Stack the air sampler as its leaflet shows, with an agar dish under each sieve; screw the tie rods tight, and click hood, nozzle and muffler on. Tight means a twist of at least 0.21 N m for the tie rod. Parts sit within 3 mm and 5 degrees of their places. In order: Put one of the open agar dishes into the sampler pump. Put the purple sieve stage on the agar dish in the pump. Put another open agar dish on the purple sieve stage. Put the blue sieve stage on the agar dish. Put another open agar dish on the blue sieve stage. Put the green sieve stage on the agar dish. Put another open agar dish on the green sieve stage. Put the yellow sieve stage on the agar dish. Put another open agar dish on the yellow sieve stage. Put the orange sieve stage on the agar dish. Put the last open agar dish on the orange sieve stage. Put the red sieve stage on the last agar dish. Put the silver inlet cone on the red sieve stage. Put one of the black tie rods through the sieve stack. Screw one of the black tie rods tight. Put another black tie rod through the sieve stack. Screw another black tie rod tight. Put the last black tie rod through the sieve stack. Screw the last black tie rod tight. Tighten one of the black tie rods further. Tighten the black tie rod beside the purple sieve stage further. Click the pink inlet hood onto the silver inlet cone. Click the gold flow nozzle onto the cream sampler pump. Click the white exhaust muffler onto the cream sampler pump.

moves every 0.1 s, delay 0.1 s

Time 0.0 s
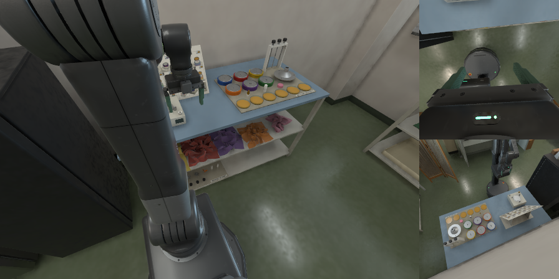C549 R476603380500600500592500538110e474507295 E477549

hold
B501498500
B502493500
R500500500 B504486500
B507479500
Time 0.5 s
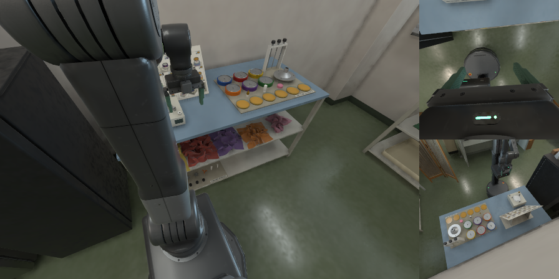C549 R476603380500600500592500538110e474507295 E478549

B509472500
B511466500
B513460500
B515455500
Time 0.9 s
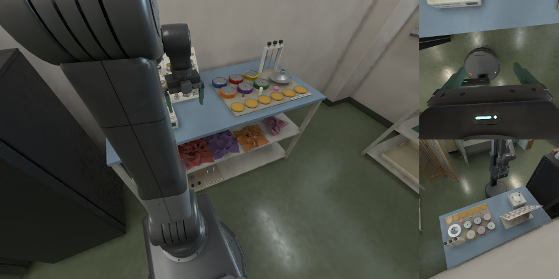C549 R476603380500600500592500538110e472507294 E478549

B516450500
B518445500
B519440500
B520437500
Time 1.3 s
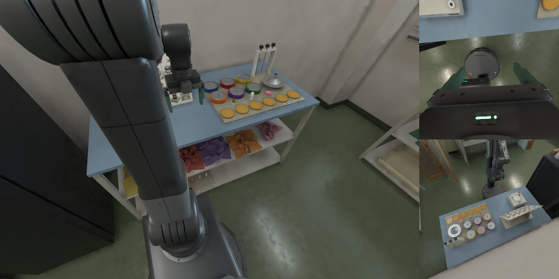C549 R476603380500600500592500538110e472507293 E478549

B521435500
B522433500
B523431501
B523430501
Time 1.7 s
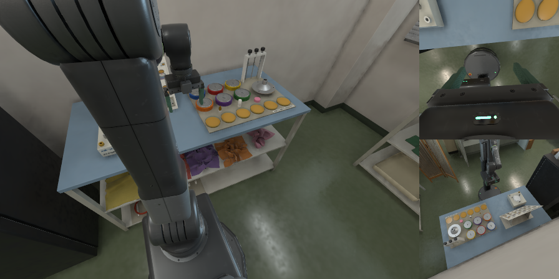C549 R476603380500600500592500538110e471507292 E478549

B523431500
B522432500
B521433500
B521435500
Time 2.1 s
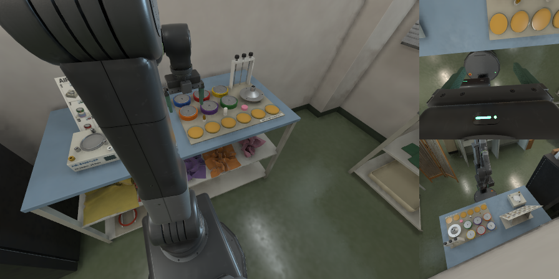C549 R476603380500600500592500538110e471507292 E477549

B520438500
B519442500
B517446500
B516451500
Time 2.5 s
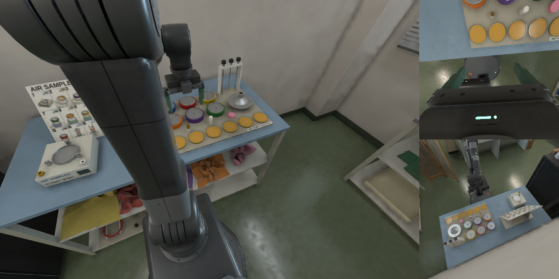C549 R476603380500600500592500538110e471507293 E477549

B514456500
B513462500
B511468500
B508474500
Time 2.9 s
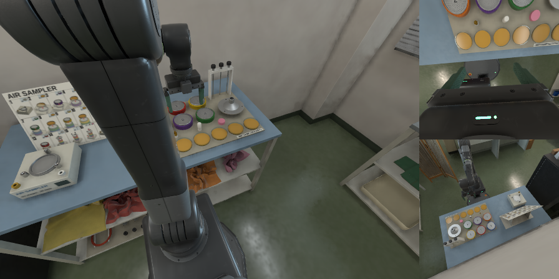C549 R476603380500600500592500538110e472507294 E477549

B506481500
B504488500
hold
hold
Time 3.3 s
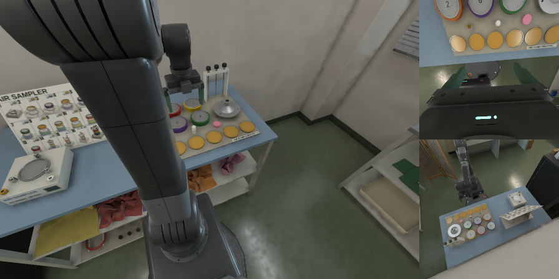C549 R476603380500600500592500538110e473507294 E477549

hold
hold
hold
hold
hold
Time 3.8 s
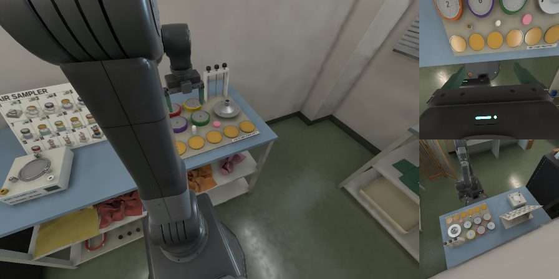C549 R476603380500600500592500538110e474507295 E477549

Re500495503
R500501499e499490505
Re499488506
Re499487507
Re499485508
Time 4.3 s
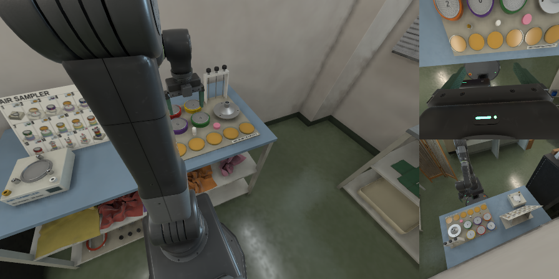C549 R476607380500600500592500538110e474508296 E477549

Re498483510
Re498482511
Re498481512
Re498481513
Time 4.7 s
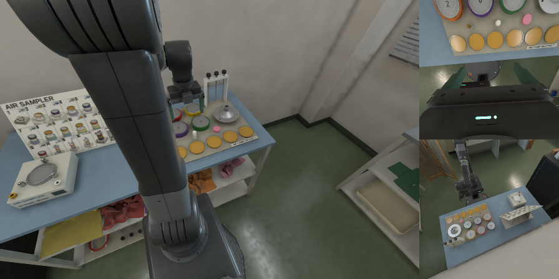C549 R476614380500600500592500538110e473508300 E477549

Re498481513
Re498482513
Re498482513
Re498483514
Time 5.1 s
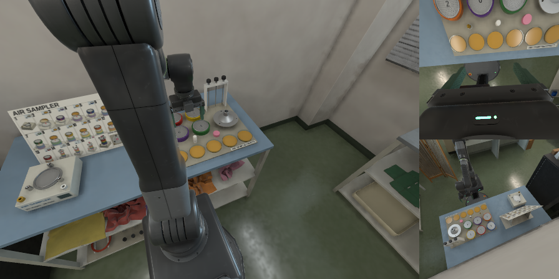C549 R476624380500600500592500538110e472509306 E477549

R500499500e498484513
Re498486511
R500499499e498489510
Re499491508
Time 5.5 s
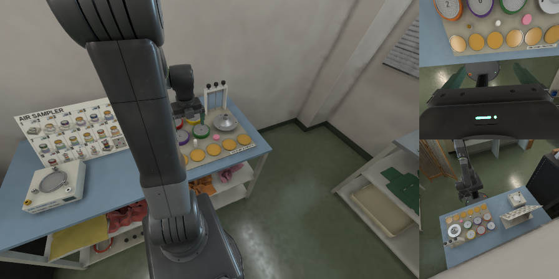C549 R476632380500600500592500538110e471511312 E477549

Re499493506
hold
hold
hold
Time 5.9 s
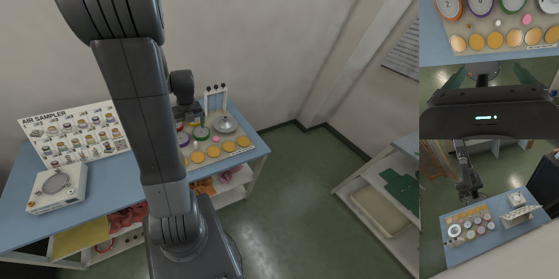C549 R476636380500600500592500538110e471511314 E477549

hold
E506500
E527500
E556500
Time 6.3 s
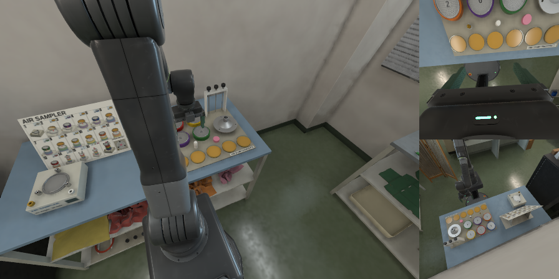C549 R476635380500600500593500538110e471511314 E478549

E580500
E584500
E565500
hold
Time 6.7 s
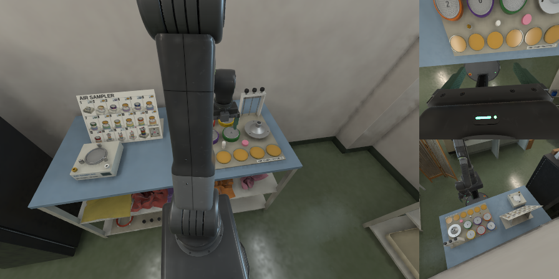C549 R518635380500600500599500511110e495511318 E494549

hold
hold
hold
hold
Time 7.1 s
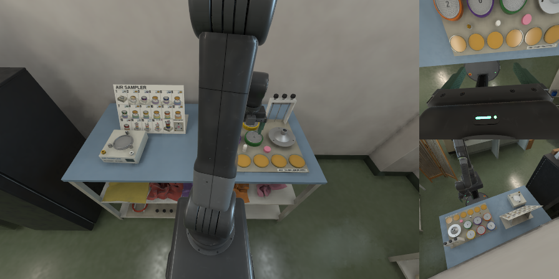C549 R537635376500600500600500498110e506511318 E501549

hold
R499498500500500500494
R495495500500499500500
R490495501500497500500
R481510502500491500500
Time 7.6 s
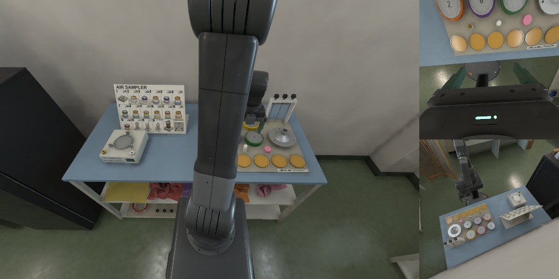C549 R536634376500600500600500499104e506511317 E501549

R473529504500486500500
R470541505500484500500
R470543505500484500500
R470543505501483500500
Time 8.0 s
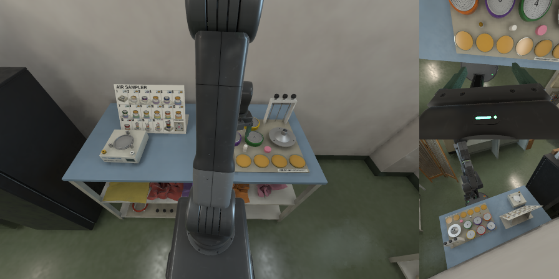C549 R525647378500600499598500519104e503513325 E501549

R469542505501483500500
R469542504500483501500
R470543505500483501500
R470543505501483500500
